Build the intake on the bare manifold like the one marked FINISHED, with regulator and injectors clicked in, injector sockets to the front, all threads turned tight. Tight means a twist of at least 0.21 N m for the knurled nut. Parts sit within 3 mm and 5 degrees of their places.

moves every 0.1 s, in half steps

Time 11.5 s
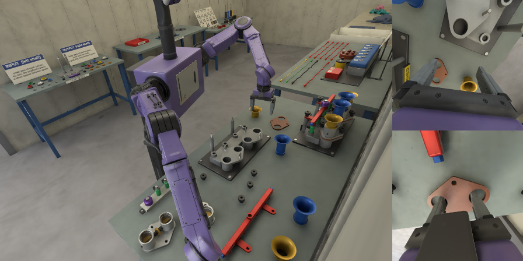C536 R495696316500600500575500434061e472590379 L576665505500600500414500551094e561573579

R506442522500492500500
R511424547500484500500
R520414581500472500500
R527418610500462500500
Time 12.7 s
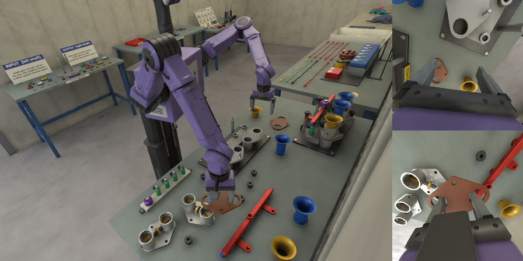C536 R511670375500600499600500500061e475547407 L576665505500600500414500551094e561573579

R540488653502446501500
R539490655502446501500e518472571
R539494655502446501500e520478572
R539496655503446499500e523484571
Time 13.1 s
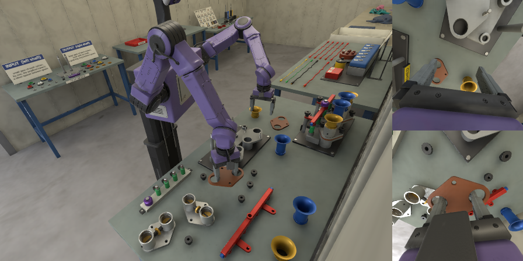C536 R518668401500600499595501532061e479541419 L576665505500600500414500551094e561573579

R539500655503446499500
R540500653503446499500
R538504653500446500500
R536510647502448501500
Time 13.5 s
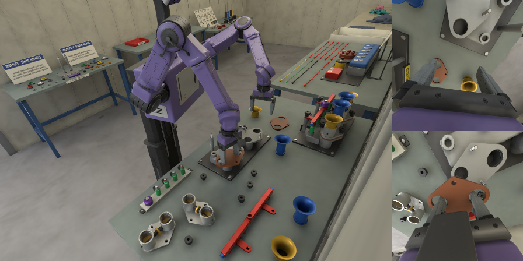C536 R525668427500600499580501560061e483540432 L576665505500600500414500551094e561573579

R531516628502454501500
R525520600503464499500
R515516560
R507508529503490499500
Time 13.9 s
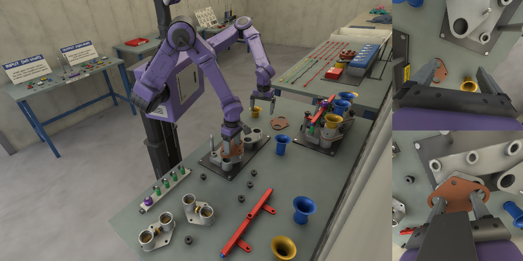C536 R529671443500600499567501575061e488542440 L576665505500600500414500551094e561573579

hold
hold
hold
hold
